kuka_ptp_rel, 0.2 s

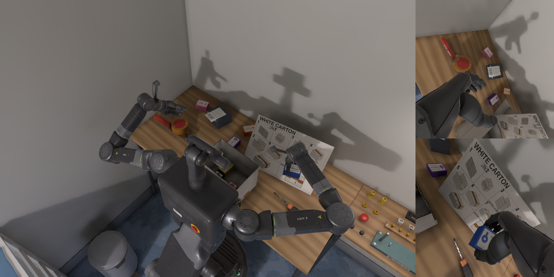R joints 98 50 -91 114 78 -75 42, 443 -167 1031, -19 -11 -98, 90 37 -22, 52, tips 15 13 124, 21 80 125, 4 80 125, -13 79 121, -28 76 109. L joints -42 61 75 125 93 -79 111, 337 431 1134, 59 -73 -36, -37 -64 68, 76, tips 15 -1 124, 21 -92 125, 4 -92 125, -12 -93 122, -27 -94 107. Torso joints 324. Base. Camera -384 -428 2273, 45 43 -78, 66 -75 -3

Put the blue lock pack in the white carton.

R: PTP_REL {A1 1.10, A2 -7.18, A3 2.39, A4 2.68, A5 3.83, A6 -0.18, A7 -3.91}
R: GRIP(36.8)
L: PTP_REL {A1 -0.03, A2 -0.04, A3 -0.08, A4 0.01, A5 -0.05, A6 0.07, A7 -0.03}
L: GRIP(75.6)
